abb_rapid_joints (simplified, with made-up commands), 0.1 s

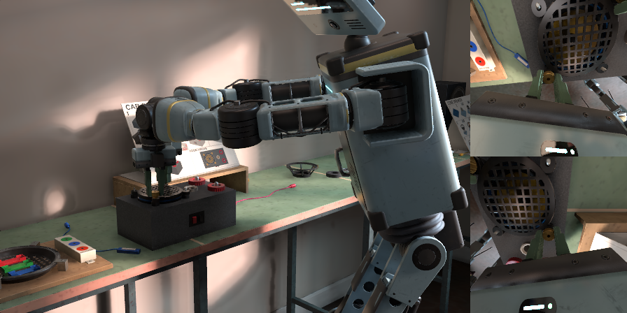R joints 100 5 -86 47 -96 87 163, 616 -62 153, 0 2 -100, 86 -52 -1, 22. L joints 99 9 -83 53 -100 89 -21, 612 85 154, 1 0 -100, -90 -43 -1, 22. Torso joints 475. Base. Camera 303 1543 576, 6 -97 -22, -100 -6 0
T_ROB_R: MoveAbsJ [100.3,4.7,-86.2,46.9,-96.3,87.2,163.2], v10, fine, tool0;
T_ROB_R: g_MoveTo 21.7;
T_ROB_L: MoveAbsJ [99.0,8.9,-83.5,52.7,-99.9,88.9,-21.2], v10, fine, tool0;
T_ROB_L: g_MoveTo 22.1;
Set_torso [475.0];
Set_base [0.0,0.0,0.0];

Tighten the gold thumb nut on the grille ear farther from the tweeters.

T_ROB_R: MoveAbsJ [100.3,4.7,-86.2,46.8,-96.3,87.2,163.4], v30, fine, tool0;
T_ROB_R: g_MoveTo 0.0;
T_ROB_L: MoveAbsJ [98.9,9.2,-83.6,53.1,-99.9,89.0,-21.4], v20, fine, tool0;
T_ROB_L: g_MoveTo 0.0;
